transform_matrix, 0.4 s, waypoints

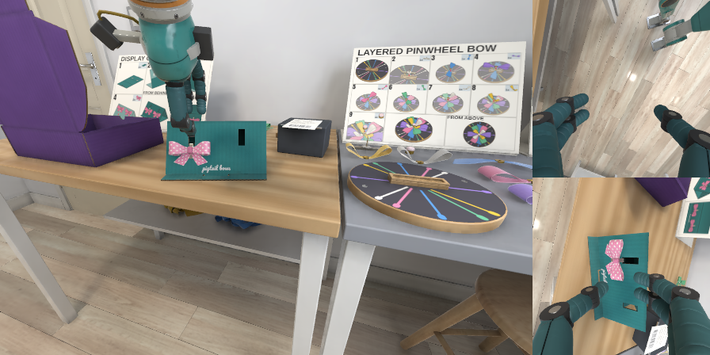R 550 -68 118, 57 -13 -81, 76 -30 58, 33, tips 0 -26 145, 12 24 147, -12 24 147. L 386 222 137, 7 -3 -100, -94 33 -7, 85, tips 0 52 145, 12 -50 146, -12 -50 147. Base. Head -24 25. Camera 181 -37 171, 83 -37 -43, -41 -91 0
right matrix: 0.318 0.760 0.568 0.550 0.946 -0.297 -0.131 -0.068 0.069 0.578 -0.813 0.118; gripper: 0.033; thumb: 0.000 -0.026 0.145; index: 0.012 0.024 0.147; middle: -0.012 0.024 0.147
left matrix: -0.334 -0.940 0.066 0.386 -0.942 0.333 -0.029 0.222 0.005 -0.072 -0.997 0.137; gripper: 0.085; thumb: 0.000 0.052 0.145; index: 0.012 -0.050 0.146; middle: -0.012 -0.050 0.147
base: 0.000 0.000 0.000
head: -0.421 0.440

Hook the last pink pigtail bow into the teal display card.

right matrix: 0.464 0.803 0.373 0.583 0.882 -0.455 -0.118 -0.197 0.075 0.384 -0.920 0.163; thumb: 0.000 -0.025 0.145; index: 0.012 0.025 0.147; middle: -0.012 0.025 0.147
left matrix: -0.334 -0.940 0.066 0.386 -0.942 0.333 -0.028 0.222 0.004 -0.072 -0.997 0.137; gripper: 0.086; index: 0.012 -0.051 0.146
